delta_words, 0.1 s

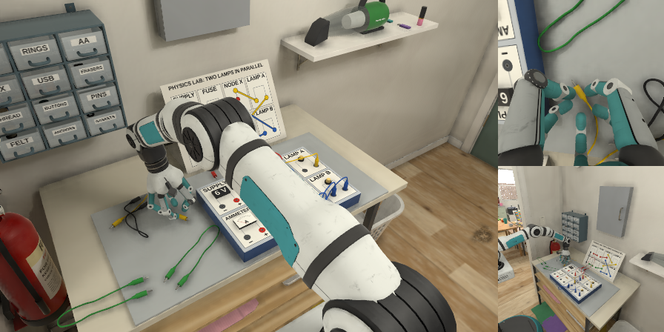R -196 769 738, 26 96 -13, -86 29 43, 36, tips 0 -26 133, 21 -7 143, 15 21 132, -15 21 132, -21 -7 143. Base. Camera 811, 1 63 77, 100 -1 0

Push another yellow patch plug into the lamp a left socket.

R down 7 close 1t500500500i497501499m500500500r499501500l503501499 B500500500
